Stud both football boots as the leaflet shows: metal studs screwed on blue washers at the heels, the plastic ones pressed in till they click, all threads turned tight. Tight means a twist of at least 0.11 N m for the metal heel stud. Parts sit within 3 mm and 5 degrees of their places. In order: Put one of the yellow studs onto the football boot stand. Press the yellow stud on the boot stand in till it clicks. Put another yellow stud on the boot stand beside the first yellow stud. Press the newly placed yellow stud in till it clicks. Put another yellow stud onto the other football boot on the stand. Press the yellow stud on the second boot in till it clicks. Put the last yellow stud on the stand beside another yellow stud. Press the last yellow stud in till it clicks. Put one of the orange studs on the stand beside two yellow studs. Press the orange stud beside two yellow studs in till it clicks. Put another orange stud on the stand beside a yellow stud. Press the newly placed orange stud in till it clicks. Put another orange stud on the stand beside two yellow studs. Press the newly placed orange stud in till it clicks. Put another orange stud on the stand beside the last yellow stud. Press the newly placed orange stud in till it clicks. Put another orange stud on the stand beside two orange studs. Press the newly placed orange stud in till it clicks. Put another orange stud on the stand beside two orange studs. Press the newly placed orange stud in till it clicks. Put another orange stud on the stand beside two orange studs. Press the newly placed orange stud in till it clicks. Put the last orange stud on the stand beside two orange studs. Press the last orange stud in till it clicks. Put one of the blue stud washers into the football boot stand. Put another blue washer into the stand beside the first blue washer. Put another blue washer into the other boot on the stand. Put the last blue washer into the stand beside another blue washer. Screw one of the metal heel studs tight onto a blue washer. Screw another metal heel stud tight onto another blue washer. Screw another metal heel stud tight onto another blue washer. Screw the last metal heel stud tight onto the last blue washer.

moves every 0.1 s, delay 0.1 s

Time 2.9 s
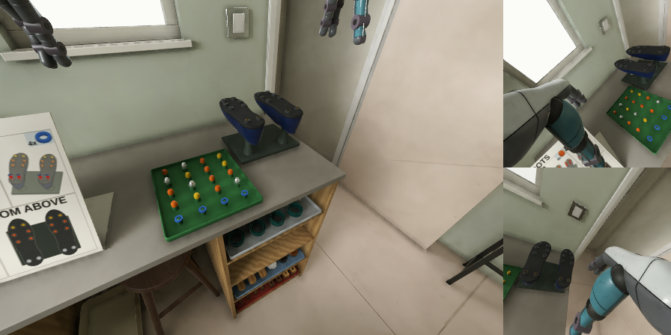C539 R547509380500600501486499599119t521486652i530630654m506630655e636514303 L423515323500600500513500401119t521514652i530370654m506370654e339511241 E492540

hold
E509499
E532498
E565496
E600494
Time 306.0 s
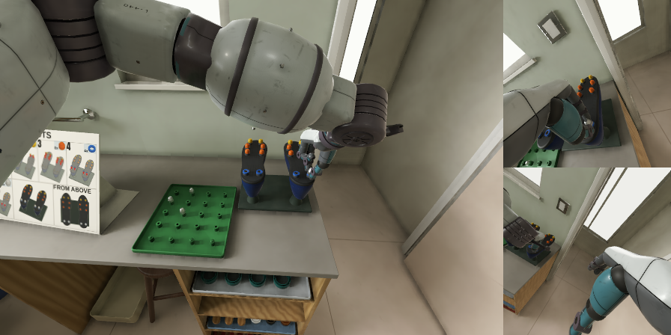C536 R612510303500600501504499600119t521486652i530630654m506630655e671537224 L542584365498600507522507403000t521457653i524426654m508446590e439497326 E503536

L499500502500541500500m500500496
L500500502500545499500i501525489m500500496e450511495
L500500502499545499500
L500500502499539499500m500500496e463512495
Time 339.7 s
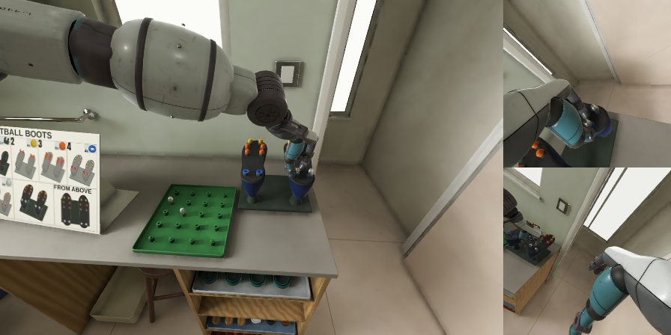C536 R612510303500600501504499600119t521486652i530630654m506630655e671537224 L533584366502600501424502435011t521464653i523420655m508446593e405499320 E503536

L499500500501460501500e518523514
L500499499501452501500
L501498498501446501500e550492512
L502499498501443501500e560486510
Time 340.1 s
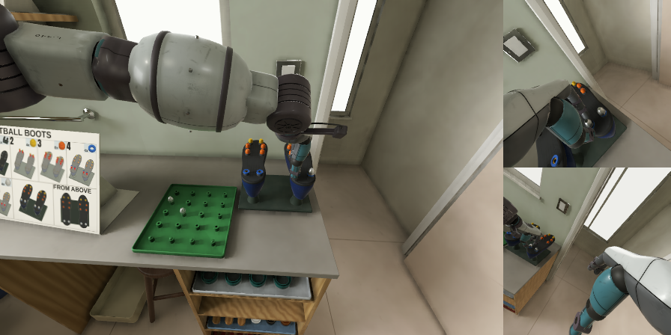C536 R612510303500600501504499600119t521486652i530630654m506630655e671537224 L533584366502600500474501403011t521464653i523420655m508446593e412506324 E503536

L501500498501442502500
L501500499500442503500e568489505
L501500499500441503500e565494503
L501499498500443503500e561490498
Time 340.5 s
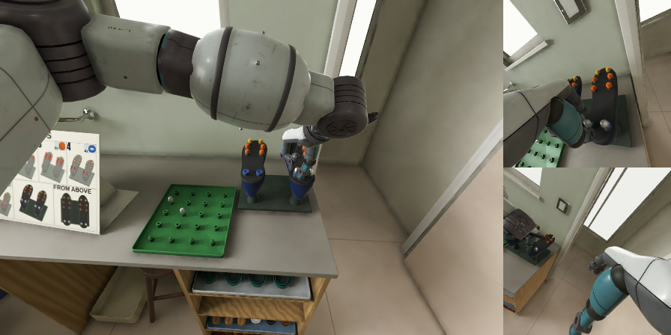C536 R612510303500600501505499600119t521486652i530630654m506630655e671537224 L532584366502600501544500410011t521464653i523420655m508446593e435503328 E503536

L501500498500451502500e551486494
L502498499500462502500e541484492
L501498499500478502500
L500499500500491501500
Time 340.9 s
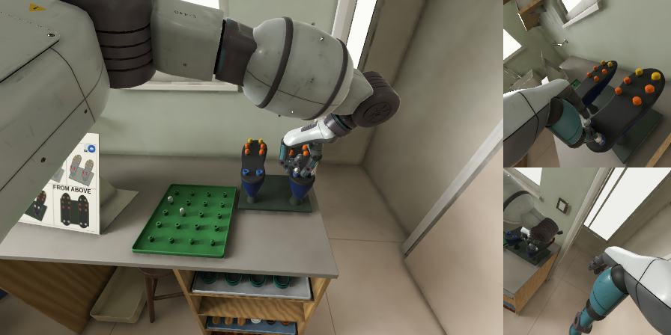C536 R612510303500600501504499600119t521486652i530630654m506630655e671537224 L533584365500600501593500464011t521464653i523420655m508446593e455498326 E503536

Lt502501501
hold
hold
hold
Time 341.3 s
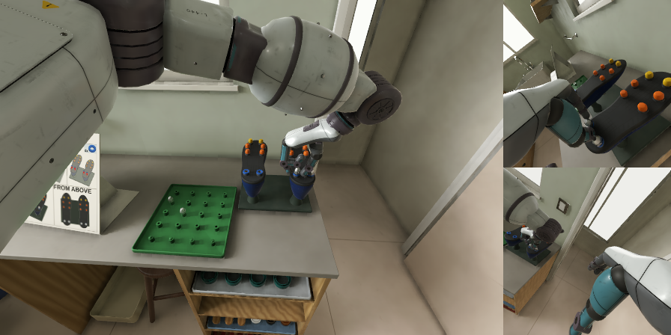C536 R612510303500600501504499600119t521486652i530630654m506630655e671537224 L533584365499600501597501477010t521463653i523420655m508446593e458498326 E503536

L500499500500502501500t501499500i500502500
L500499500500503500500t500495500i500505500
L500500500500502500500i501505500
L500500500t500495500i501505500
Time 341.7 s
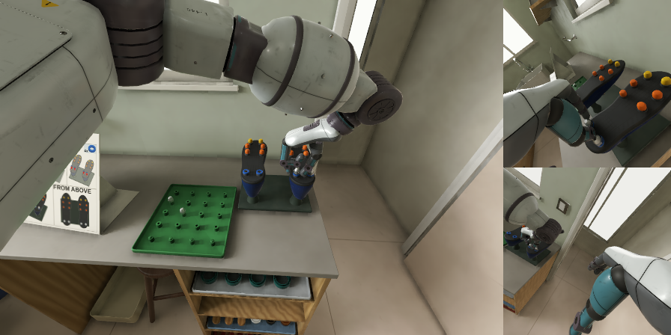C536 R612510303500600501504499600119t521486652i530630654m506630655e671537224 L533584365498600501597502474007t522461653i523422655m508446593e457498326 E503536

Lt500501500i501505500
L500500500500502500500t500496499i500504499
L499501501500514500500t501487496i501511496m500500497e492493498
L499501501500528500500t502479493i503518493m500501496
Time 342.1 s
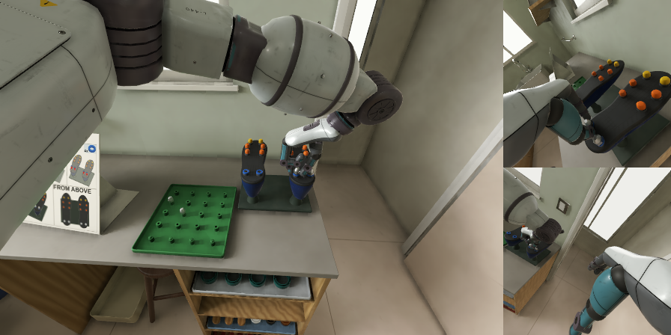C536 R612510303500600501504499600119t521486652i530630654m506630655e671537224 L533584365498600501596502473004t521460654i524426655m508446593e457498326 E503536

L499500501500542500500t503478492i504519492e469486496
L499499502500552500500i503519493m500500496
L499499502500557500500m500500496e447490495
L499499503500558499500t504479493m500500496e440495494
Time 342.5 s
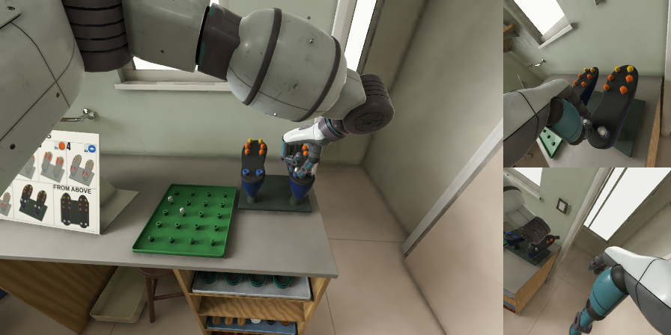C536 R612510303500600501504499600119t521486652i530630654m506630655e671537224 L533584366498600501568502427001t520458653i525427654m508446589e446493325 E503536

L499499503500558498500m500500496
L500500503500557498500e434510493
L500500503500554498500i503518493m500500496
L500500503500550498500e451513492
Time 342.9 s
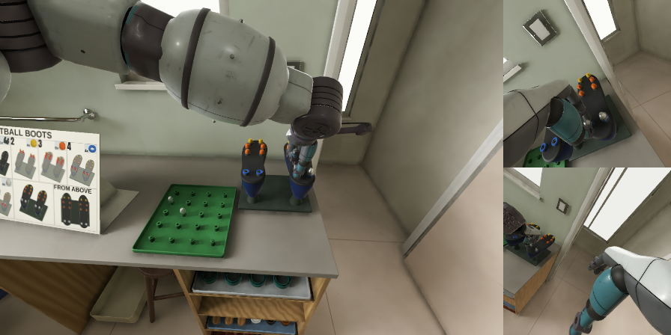C536 R612510303500600501504499600119t521486652i530630654m506630655e671537224 L533584366499600501492501400002t520459653i524428654m508446583e422493322 E503536

L500500503500544498500t504478493m500499497e464508492
L501500502500538498500
L501500502499533499500
L501500502499531499500i503517494m500499499e485520502
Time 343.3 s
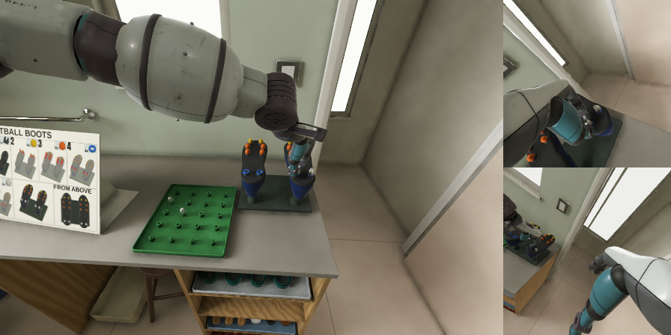C536 R612510303500600501504499600119t521486652i530630654m506630655e671537224 L533584366500600502434502425002t521459653i524428654m509445580e408497320 E503536

L501500502499530499500e489520503
L501500502499530498500e492524505
L501500502499529499500
L501501501499529499500
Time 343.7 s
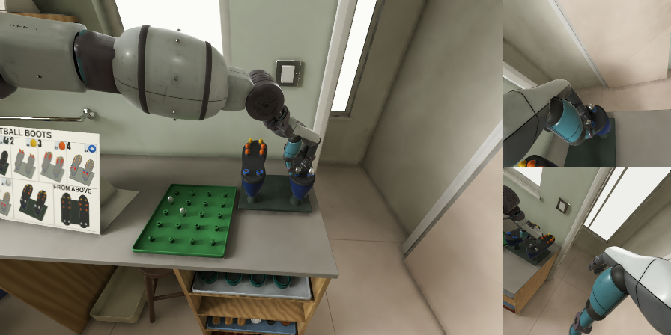C536 R612510303500600501504499600119t521486652i530630654m506630655e671537224 L533584366501600502411501455003t521459653i524428654m509444579e403505320 E503536

L501501501499532500500e503545512
L502501501499536500500e513541514
L502501500499539500500
L502501500498544500500e535532516
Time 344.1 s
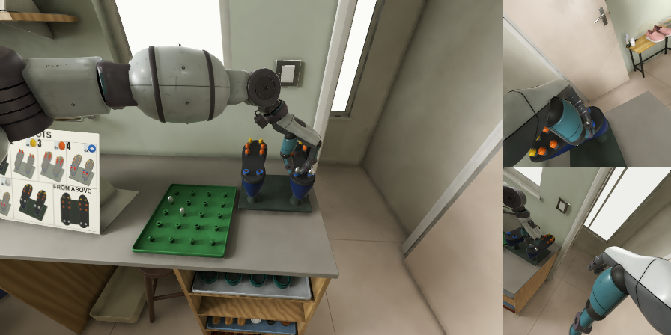C536 R612510303500600501504499600119t521486652i530630654m506630655e671537224 L534584366501600501400501498003t522458653i524427655m509444579e404521325 E503536

L502501500498549501500
L502501499499554501500e557520516
Re500500499 L502501498499556501500e563511513
L502501498499551502500
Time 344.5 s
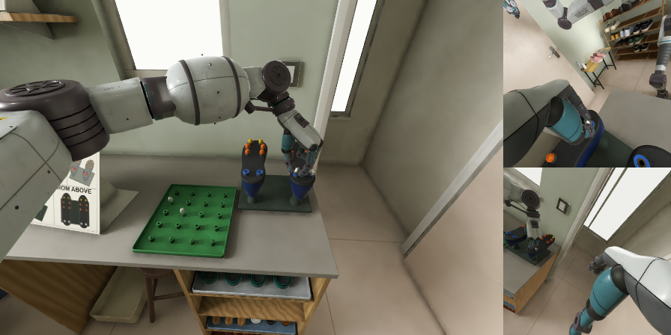C536 R612510303500600501505499600119t521486652i530630654m506630655e671537224 L534584366502600500419502559002t522458653i524427655m509444579e420533331 E503536

L502501498499542502500e551500505
L501501498500527502500
L501500499500512502500
hold
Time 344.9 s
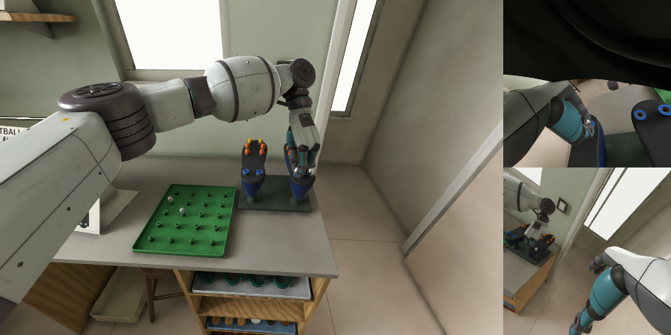C536 R612510303500600501504499600119t521486652i530630654m506630655e671537224 L534584366502600499476502597002t522458653i524427655m509444579e439533334 E503536

hold
Lt503481494i503517494
Lt501491498i501508498
Lt500501500i499500500
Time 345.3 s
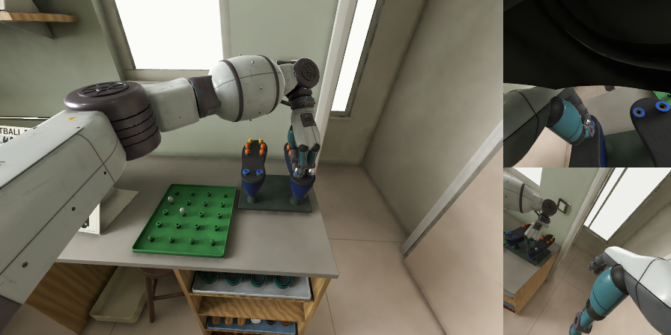C536 R612510303500600501504499600119t521486652i530630654m506630655e671537224 L534584366501600499478501598003t522458653i524427655m509444579e441533334 E503536

Li500499500
L501501499i500499500
Lt500500499i500499500
Lt500501500i499498500
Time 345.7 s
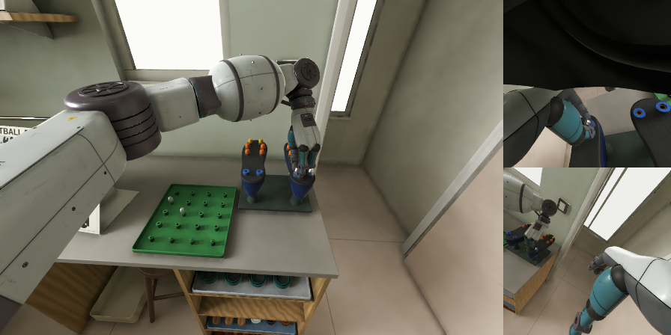C536 R612510303500600501504499600119t521486652i530630654m506630655e671537224 L534584366500600499478501598006t522461654i524425655m509444579e441533334 E503536

Lt500503500i499496500
Li500497500
hold
Li500499500m500502504
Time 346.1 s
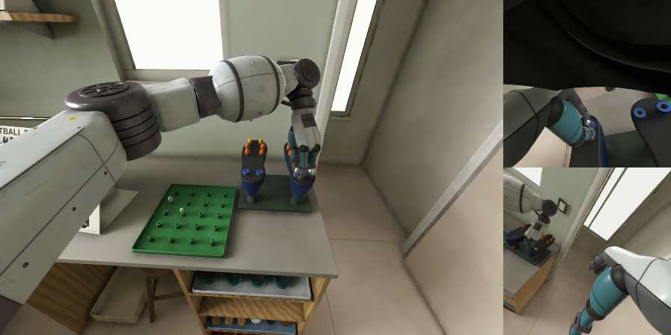C536 R612510303500600501504499600119t521486652i530630654m506630655e671537224 L534584365500600499478501598010t521463653i523423655m509444579e441533334 E503536

Lm500501504
Lm500501509
L499500501500490500500i500499500m500499506
L500500501500477500500m500500504e475500498
